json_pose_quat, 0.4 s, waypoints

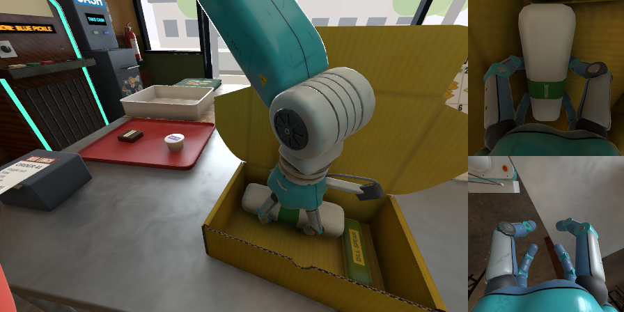R 352 -271 175, 20 9 -98, 71 -70 8, 46, tips 0 -30 123, 29 0 123, 0 29 123, -30 0 123. L 396 91 36, 30 7 -95, -50 -84 -22, 78, tips 0 47 123, 44 0 123, 0 -44 123, -47 0 123. Base. Head 34 34. Camera 149 50 303, 69 46 -56, 56 -83 0
{"right": {"position": [0.352, -0.271, 0.175], "rotation": [0.004, -0.916, -0.386, -0.111], "gripper": 0.046, "thumb": [0.000, -0.030, 0.123], "index": [0.029, 0.000, 0.123], "middle": [0.000, 0.029, 0.123], "ring": [-0.030, 0.000, 0.123]}, "left": {"position": [0.396, 0.091, 0.036], "rotation": [0.075, -0.949, 0.274, -0.136], "gripper": 0.078, "thumb": [0.000, 0.047, 0.123], "index": [0.044, 0.000, 0.123], "middle": [0.000, -0.044, 0.123], "ring": [-0.047, 0.000, 0.123]}, "base": [0.000, 0.000, 0.000], "head": [0.594, 0.592]}

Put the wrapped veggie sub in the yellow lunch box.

{"right": {"position": [0.352, -0.271, 0.174], "index": [0.030, 0.000, 0.123], "middle": [0.000, 0.030, 0.123], "ring": [-0.029, 0.000, 0.123]}, "left": {"position": [0.395, 0.091, 0.033], "rotation": [0.075, -0.949, 0.275, -0.135], "gripper": 0.086, "thumb": [0.000, 0.052, 0.123], "index": [0.048, 0.000, 0.123], "middle": [0.000, -0.049, 0.123], "ring": [-0.052, 0.000, 0.123]}}
